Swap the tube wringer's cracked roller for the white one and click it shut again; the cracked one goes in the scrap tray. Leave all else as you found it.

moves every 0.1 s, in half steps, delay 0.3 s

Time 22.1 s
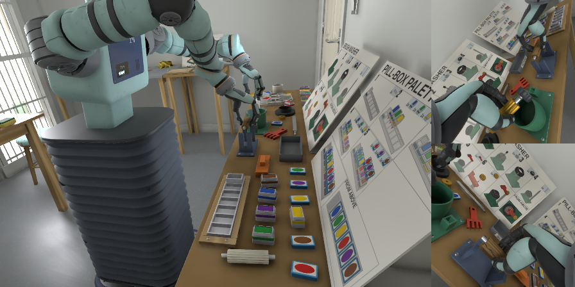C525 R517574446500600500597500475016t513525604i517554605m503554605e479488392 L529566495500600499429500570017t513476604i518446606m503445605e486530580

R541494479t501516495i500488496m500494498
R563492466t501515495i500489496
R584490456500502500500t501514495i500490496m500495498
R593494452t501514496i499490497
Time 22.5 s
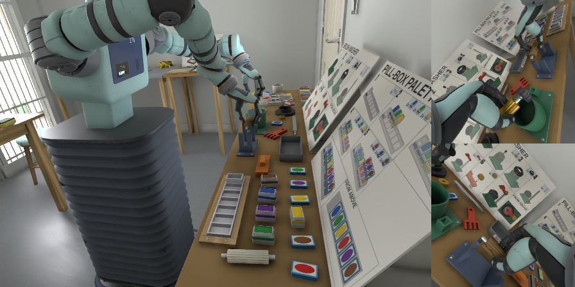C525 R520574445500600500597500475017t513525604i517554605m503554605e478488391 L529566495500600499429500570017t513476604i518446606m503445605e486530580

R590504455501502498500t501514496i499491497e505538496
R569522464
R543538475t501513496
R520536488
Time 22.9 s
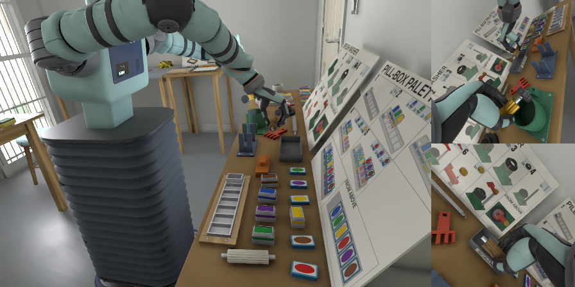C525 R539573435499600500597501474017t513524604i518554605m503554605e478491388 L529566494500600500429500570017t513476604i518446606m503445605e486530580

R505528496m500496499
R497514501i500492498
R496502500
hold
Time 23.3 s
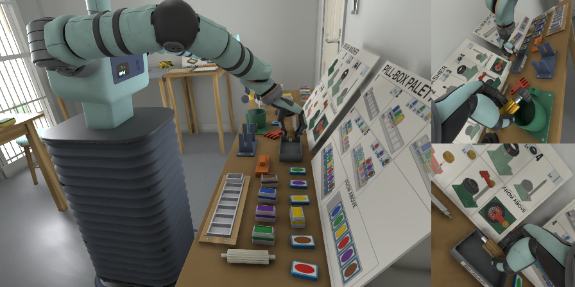C525 R548581431499600500596501474017t513524604i517554605m503554605e479500389 L529566494500600500429500570017t513476604i518446606m503445605e486530580

hold
R496508500
R496520503
R496524503
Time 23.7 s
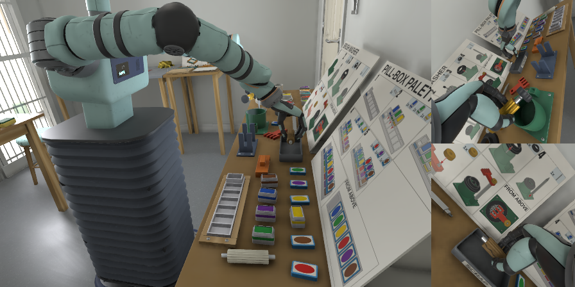C525 R548582431500600500596500474017t513524604i518554605m503554605e480502390 L529566495500600500429500570017t513476604i518446606m503445605e486530580

R496524500
R496520500
R497514501t501509498i500493498m500497499
R498506499t500503499i500498499m500499499
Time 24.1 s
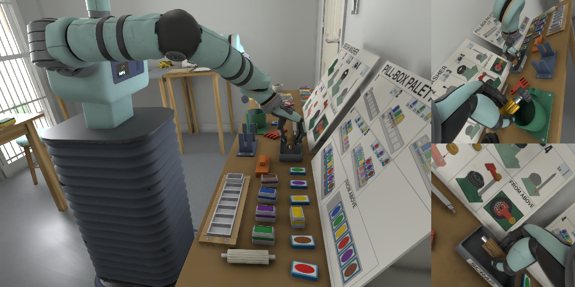C525 R547587432499600500596501474017t513524604i518554605m503554605e480504391 L529566495500600500429500570017t513476604i518446606m503445605e486530580

Rt500499500i500501500m500501500
Rt500499500i500502500m500502500
Rt500498500i500502500m500503500
Rt500497500i500502500m500504500 Lt501488496m501504498
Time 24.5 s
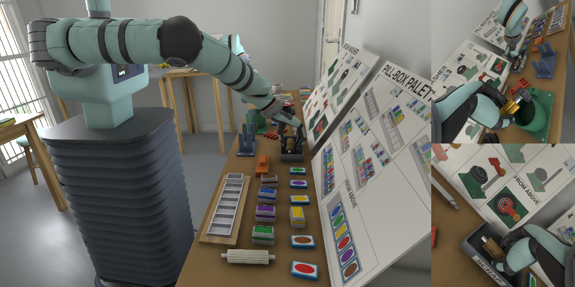C525 R548591432500600500596500474018t513524604i518555605m503554605e480507392 L529566495500600499429500570017t513476604i518446606m503445605e486530580

hold
Rt500496500m500504501
Rt499495500m500505501
hold
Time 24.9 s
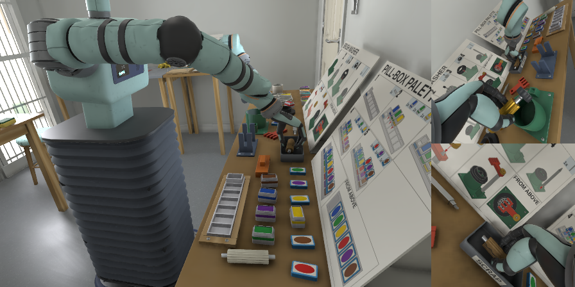C525 R547591432500600500596500474019t514524604i518557605m503555605e480507392 L529566495500600500429500570018t513476604i518446606m504445605e486530580

Rt499494501m500505501
Rm500506501
Rt499493501
Rt499493501
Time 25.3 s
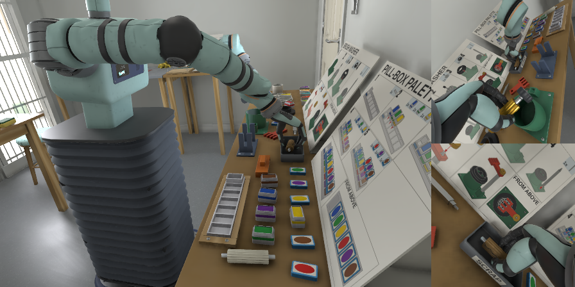C525 R547590432500600500596500473020t514524603i518558605m503556605e480507392 L529566495500600499429500570018t512476604i518446606m504445605e486530580

Rm499507502
Rt499492501
hold
Rt499491502m500507502
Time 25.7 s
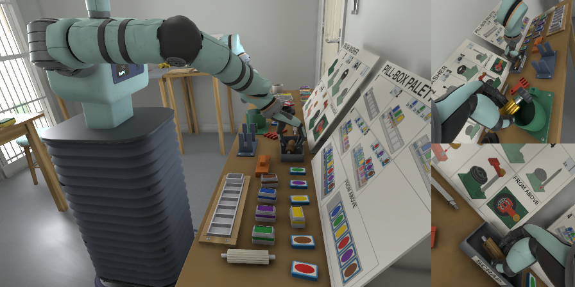C525 R548590432500600500596500473021t513523603i518558605m503556605e480507392 L529566495500600499429500570018t512476604i518446606m504445605e486530580

R496496498
R496478498t499490502m500507502
R496460498m500507501
R495448493500506500500t500499500m500500499
R489448483500512500500t501505499m500496499
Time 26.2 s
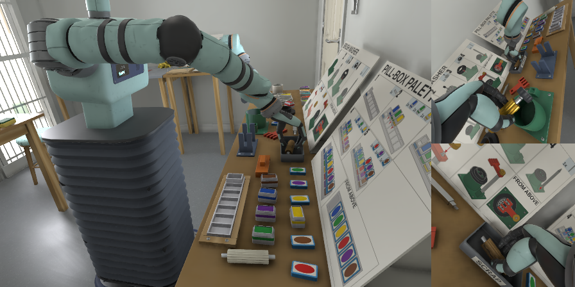C525 R547590432500600500596500473023t513522604i518558605m503557605e480507392 L529566495500600500429500570018t512476604i518446606m504445605e486530580

R479460455500522500500t501506499m500496499
R467474426500530500500t501501499i500504500m500500499
R457484410500532500500t500498500m501502500
R453492401500534500500 Lt502487497m500503499
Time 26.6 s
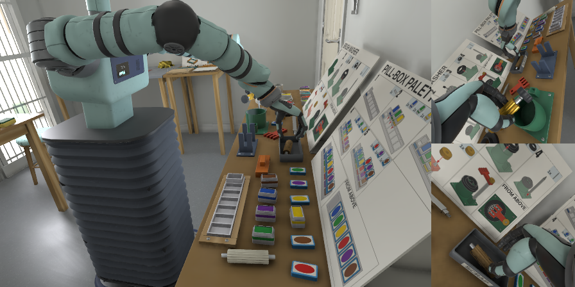C525 R547581430500600500595500469031t512516605i518558605m503561606e479500389 L529566495500600499429500570018t512476604i518446606m504445605e486530580

R452496398499540502500
R452498398499546502500i500501500m500501500
R452498398499550502500
R453498396499552502500
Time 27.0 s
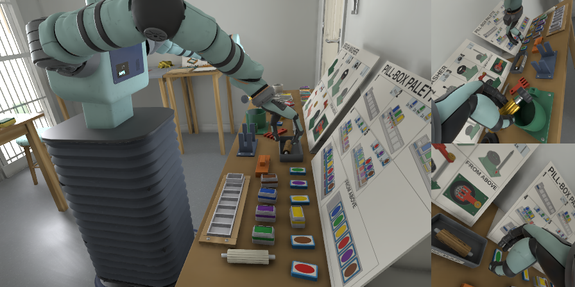C525 R538577412501600501585500447031t513517605i518561606m504561606e474493378 L529566494500600499429500570018t512476604i518446606m504445605e486530580

R452498398499552502500
R452498398499552502500
R452500398499550502500e466504462
R452498398497550501500e467508464
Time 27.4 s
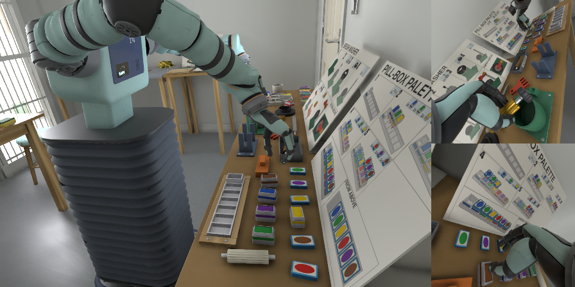C525 R528577389500600501560500420033t513516605i518562606m504562606e466491367 L529566494500600499429500570018t513476604i518446606m504445605e486530580

R452498398498548499500
R452498398500544500500
R452500398499536502500 L497496501
R455500401499528502500
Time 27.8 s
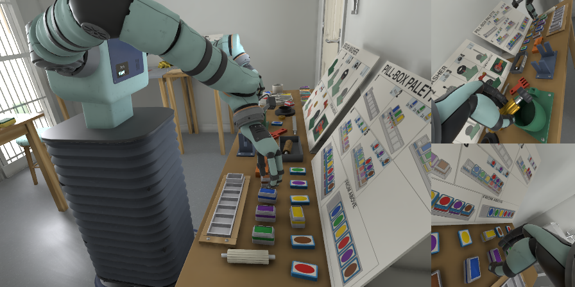C525 R517577364500600500521500402033t513516605i518562606m504562606e456490356 L529566494500600500429500570018t513476604i518446606m504445605e485530580

R459502415498526499500
R465506429498524499500
R480512457499516502500
R491516486
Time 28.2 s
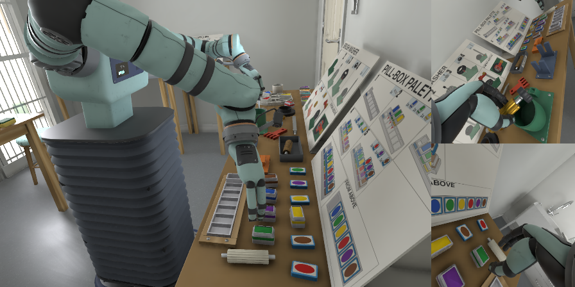C525 R508577345500600501497501400033t513516605i518562606m504562606e449491351 L529566494500600500429500570018t513476604i518446606m504445605e485530580

R497510501498502499500 Lt503487496
hold
R497498501
hold
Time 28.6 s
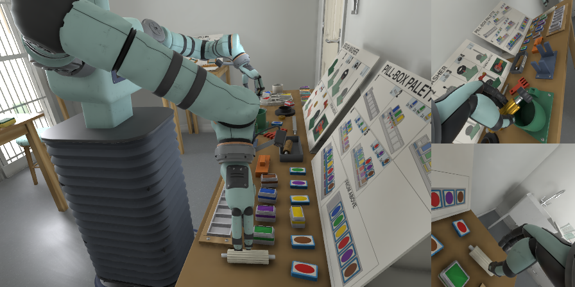C525 R503581334499600501485500401033t513516605i518562606m504562606e446493349 L529566494500600500429500570018t513476604i518446606m504445605e485530580

R497500501
R499512502
R499528502
R497538501
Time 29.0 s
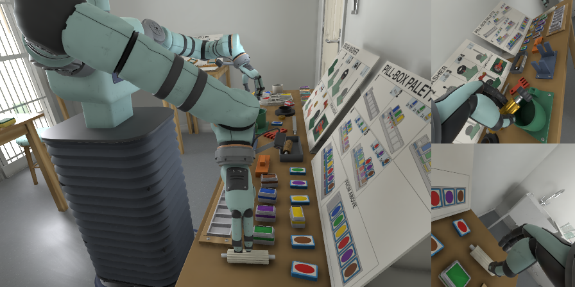C525 R503581334500600500484500401033t513516605i518562606m504562606e446494349 L529566494500600500429500570018t514476604i518446606m504445605e485530580

R497542501t500502500i500499500m500499500
R499532502t500506499i500496499m500497499
R497520501t500502500i500499500m500499500
R497508501i500499500m500499500
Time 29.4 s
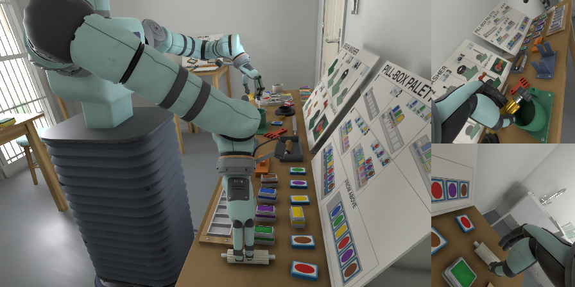C525 R503587335500600500484500401033t513516605i518562606m504562606e448497349 L529566494500600500429500570018t514476604i518446606m504445605e485530580

R497500501
R497496501500502500500
Rt500505500i500495500m500495500
hold
